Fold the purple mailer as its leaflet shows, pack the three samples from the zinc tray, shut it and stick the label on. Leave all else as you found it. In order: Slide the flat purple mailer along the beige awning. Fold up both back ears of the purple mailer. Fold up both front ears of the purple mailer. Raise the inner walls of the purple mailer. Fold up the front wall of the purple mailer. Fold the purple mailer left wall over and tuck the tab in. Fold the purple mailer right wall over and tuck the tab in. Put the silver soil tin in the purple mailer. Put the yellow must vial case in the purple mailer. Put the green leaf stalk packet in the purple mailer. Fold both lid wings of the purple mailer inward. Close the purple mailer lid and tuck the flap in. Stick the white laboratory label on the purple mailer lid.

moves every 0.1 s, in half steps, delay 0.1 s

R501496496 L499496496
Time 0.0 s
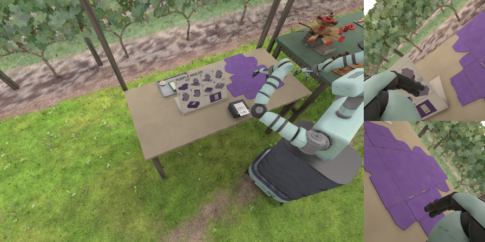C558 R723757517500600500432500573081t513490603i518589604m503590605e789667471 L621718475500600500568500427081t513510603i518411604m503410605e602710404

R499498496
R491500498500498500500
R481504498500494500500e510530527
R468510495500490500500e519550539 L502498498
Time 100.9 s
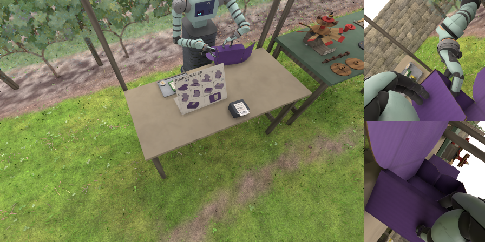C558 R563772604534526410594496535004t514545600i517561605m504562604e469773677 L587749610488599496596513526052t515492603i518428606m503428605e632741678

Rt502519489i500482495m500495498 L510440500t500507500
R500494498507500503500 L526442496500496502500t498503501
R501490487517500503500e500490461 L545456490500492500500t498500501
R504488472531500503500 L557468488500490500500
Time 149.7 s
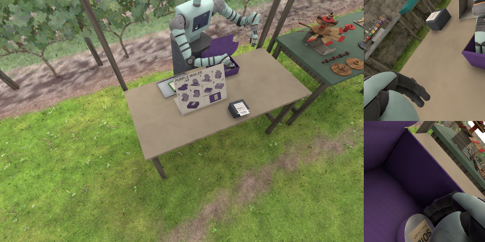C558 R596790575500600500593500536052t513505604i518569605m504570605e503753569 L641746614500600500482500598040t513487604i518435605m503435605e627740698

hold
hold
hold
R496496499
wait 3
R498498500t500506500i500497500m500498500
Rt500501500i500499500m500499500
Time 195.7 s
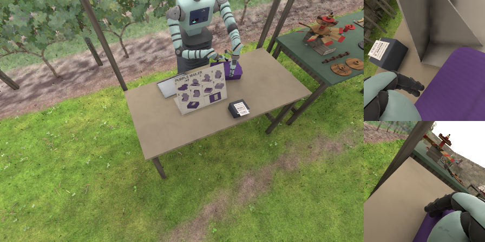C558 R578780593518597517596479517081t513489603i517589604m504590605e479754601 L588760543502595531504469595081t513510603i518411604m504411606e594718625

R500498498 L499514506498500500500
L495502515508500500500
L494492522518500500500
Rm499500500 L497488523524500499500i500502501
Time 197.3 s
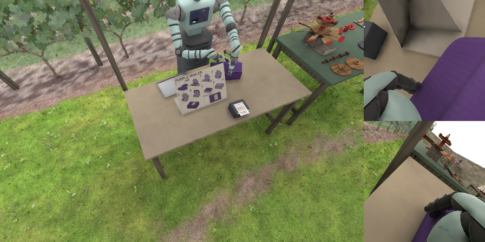C558 R578780593519597517596479517081t513490603i517589604m504590605e480754601 L587762552502586551504449586081t513513602i518412605m504411606e590714622

Rm498500500 Lt500495502
L499500513
R500498500500502502500t496501500 L498500521t500494502
R502496500 L496502529498502500500
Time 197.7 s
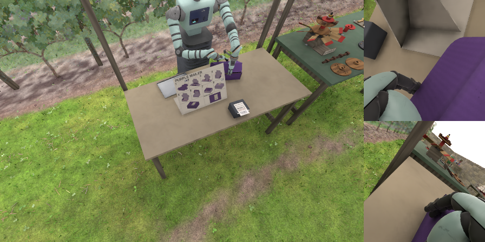C558 R578780593519597517596479516081t513490603i517589604m504590605e479754601 L587762552502586551503449586081t513513602i518412605m504411606e590715623

R502496500502502500500 L496504538494502501500t500493502i500505501
L499506541488502501500t500492502
Rm497500500 L499508541484502501500t500492503
L500510537484502501500t500491503i500503501
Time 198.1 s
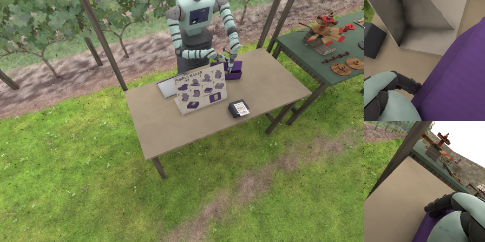C558 R578780593519597517596479515081t512489603i517589604m504589605e480754602 L586763559503589546504454589081t513513602i518414605m504411606e597727629

L500510529484500501500t500491503
L502510520486500501500t500491503i501500500
Rm499500499 L504514509490502502500t500491503
R500498500t499501500 L505516503488500503500i500499500
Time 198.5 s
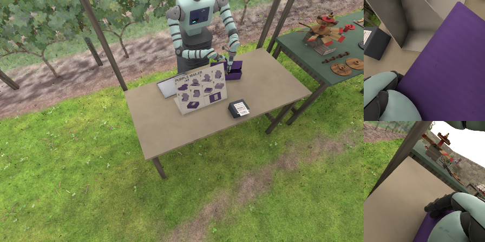C558 R578780593519597517596479515081t511490603i517589604m502590605e480754602 L586765563502593536505464593081t513512603i518413605m504411606e601738637

L504514499482500502500t500490503
Rt501500500 L503508495476500501500
Rm500501500 L503506493470500502500t499488503
L502506489466500503500t499490503
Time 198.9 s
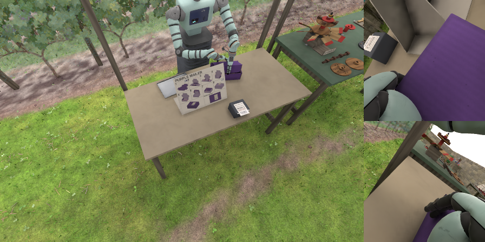C558 R578780593519597517597479515081t511491603i517589604m503589605e480754602 L587768562501597524505476597081t513511603i518410604m504411606e603741641

Rt500499500m500501501 L501510487465500501500
Rt501499500 L502512489467502501500
L501512494474502502500t498487504
L502512498482500502500
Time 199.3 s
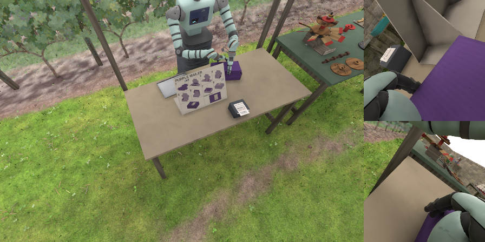C558 R578780593519597517597479515081t512489603i517589604m503590605e480754601 L587769559500600502505498600081t513510604i518412605m504411606e605747648

Rm501499500 L500514500488500501500i500499500
L500510502
Lt500496501
Lt500497501
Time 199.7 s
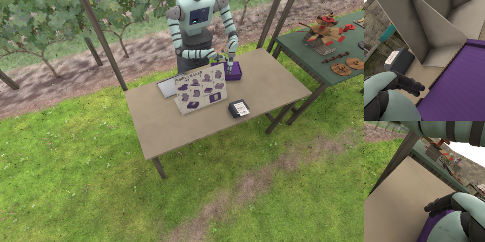C558 R578780593519597517597479515081t513489603i517589604m504590605e480754601 L587772558500600495505505600081t512505605i518412605m504411606e606750651

Lt500499500
Rt500501500i500496501m500499500 Lt500496501i500502501
R498478511t500506501i500490501m500493500 L498484500t500493500i500507501m500506500
R496454521t500511501i500485501m500488500 L498462502t500489500i500512501m500512500
R482432520498506502500t500515501i500487500m500488500 L506438517500498500500i500511500
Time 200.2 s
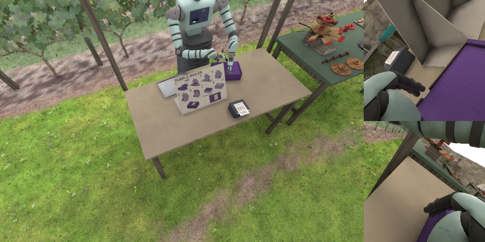C558 R578778594519597518597479515081t513491604i517585605m504588605e480753601 L587771558500600495505505600078t512503605i518415605m504412606e606750651

R462416512499514504500t500513500i500489500m500488500 L515424542500496500500t500493499i500509500m500511500
R434426490499528506500t500512500i500496500m500488500e448486476 L524432566502492500500t500497499i500509499m500511499e534498523
R412450462498542511500t500506500i500495500m500495500e429490483 L533450585504488501500t500494500i500503500m500510500
R398464444499550513500t500504500m500495500e419486485 L536460592504486501500i500503500m500505500
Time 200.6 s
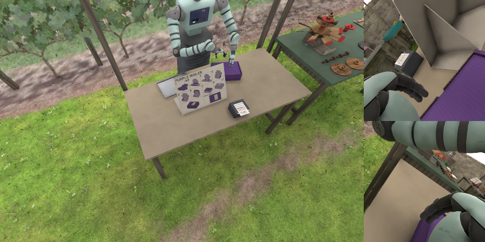C558 R570763594518597514598482503053t513507604i517570605m504573605e472750596 L590757566500600495502505600054t512493605i518428606m504426606e611749653

R394468437499552513500t500504500i500497500m500499500e417478485 L539464594506486499500t500495500i500502500m499500500
R392468437499552513500t499500500i500499500e419472487 L535468589506488499500t500501500i500500499m500501500
R392468437499552515500t500503500i500497500m500499500e424466488 L531470579504490501500t500498500i500501500m500502500
R394468435499552515500t500499500i501500500e428462489 L526476562504492501500t501490499i500506500m500505499
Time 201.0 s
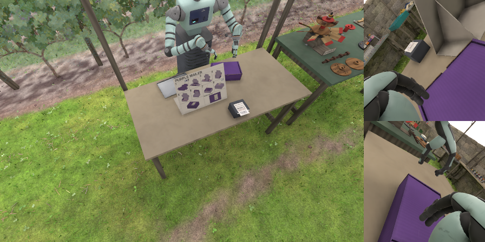C558 R548756581513599507594490466045t513511604i517568605m504569605e454746593 L598750586500600498492502600045t512489605i518431605m503431605e618751664

R394468435497552515500t501500500e430456490 L518484545504492499500t500499500i500501500m500501500
R401470439497548513500t500499500i500501500m500499500e439456493 L510490527t500502500i500501500
R413472447498542511500e448458495
R430478458498534511500e462466496 L501496504
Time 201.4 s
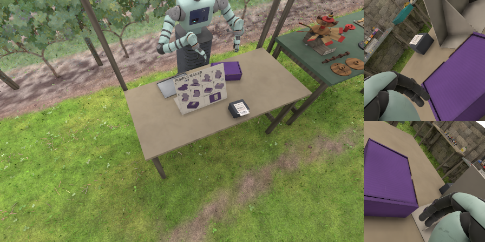C558 R526749567506600502575497434044t513511604i518567605m504568605e439737591 L602746596500600499487501599040t513486604i518433605m504433605e623750670

R449484470498524509500
R472490484499514504500 L500498502
R491494496500506502500
hold
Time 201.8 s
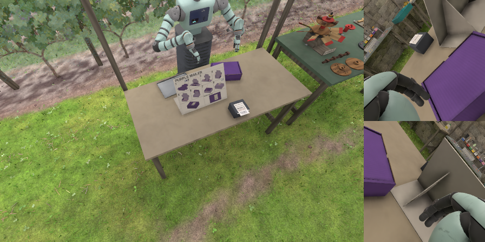C558 R514746560501600500561500421044t513511605i517567605m504568605e432732591 L602746596500600500487500599044t512489605i518433605m504433605e624749670

R498498502
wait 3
L500496502
R503496503
hold
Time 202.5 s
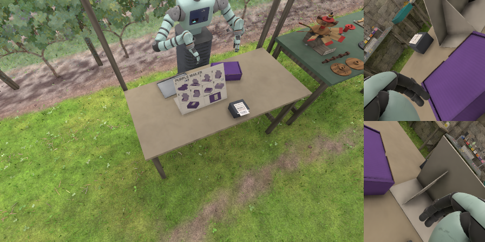C558 R514746560500600500561500421044t513511605i517567605m504568605e432731591 L602746596500600500487500599044t512489605i518433605m504433605e624749670

R500498502
hold
hold
R498496502 B498496499
B495490498
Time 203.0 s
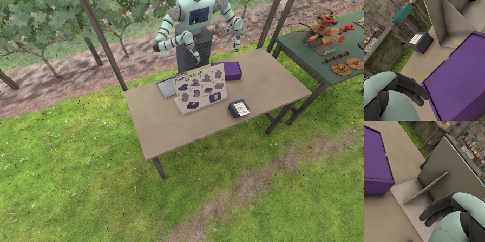C558 R514746560500600500561500421044t513511605i517567605m504568605e432731591 L602746596500600500487500599044t512489605i518433605m504433605e624749670

B492484498
B489479497
B486473496
B483467495
